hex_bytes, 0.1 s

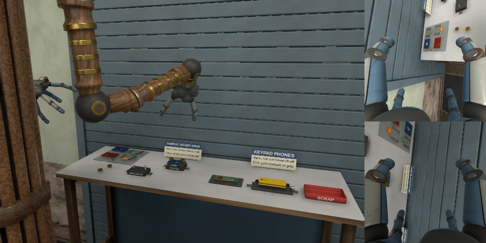R -14 221 1351, -17 59 79, 76 -43 49, 195, tips 0 -110 179, 109 0 179, 0 109 179, -109 0 179. L -651 259 1477, 63 68 37, 43 10 -90, 195, tips 0 110 179, 110 0 179, 0 -110 179, -110 0 179. Base. Camera 571, 0 23 97, 100 0 0

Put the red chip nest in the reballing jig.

7FC80280080080080000080080080080080080080080080080080080080380280280080080000080080080080080080080080080080080080084983B787
